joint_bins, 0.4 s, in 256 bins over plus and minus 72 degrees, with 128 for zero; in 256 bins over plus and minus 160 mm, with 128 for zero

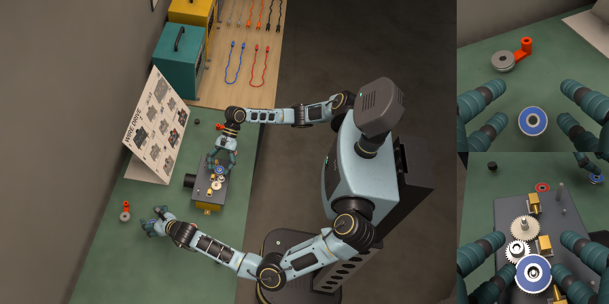R joints 23 28 -23 100 75 -77 39, 496 -72 130, 13 75 -64, 98 -18 0, 49, tips 19 -33 131, 19 33 131, -19 25 132, -19 -24 132. L joints 41 23 -39 62 56 -34 70, 708 154 68, 71 -41 -57, -50 -87 0, 49, tips 19 33 131, 19 -32 131, -19 -33 131, -19 32 131. Torso joints 774. Base. Camera 408 704 1349, 4 -58 -82, -99 -16 6

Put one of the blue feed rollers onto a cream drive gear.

128 128 128 127 128 128 127 112 128 128 128 128 128 128 128 128 128 128 128 128 128 128 128 128 128 128 128 111 128 128 128 128 128 128 128 128 128 128 128 128 128 128 128 128
